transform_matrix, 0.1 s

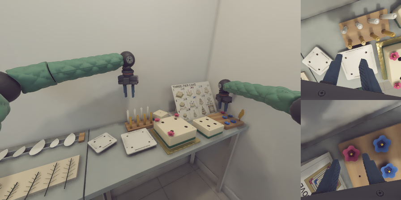R 1048 -530 71, 6 -16 -99, -95 -33 0, 44. L 804 186 252, 0 0 -100, -1 -100 0, 34. Base. Head 4 20. Camera 157 6 467, 93 7 -35, 8 -100 0
right matrix: 0.320 -0.946 0.058 1.048 -0.932 -0.325 -0.162 -0.530 0.172 -0.002 -0.985 0.071; gripper: 0.044
left matrix: 1.000 -0.009 0.003 0.804 -0.009 -1.000 0.002 0.186 0.003 -0.002 -1.000 0.252; gripper: 0.034
base: 0.000 0.000 0.000
head: 0.076 0.346

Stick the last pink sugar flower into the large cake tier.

right matrix: 0.321 -0.945 0.057 1.047 -0.932 -0.326 -0.162 -0.531 0.171 -0.002 -0.985 0.069
left matrix: 1.000 -0.009 0.003 0.804 -0.009 -1.000 0.002 0.186 0.003 -0.002 -1.000 0.253
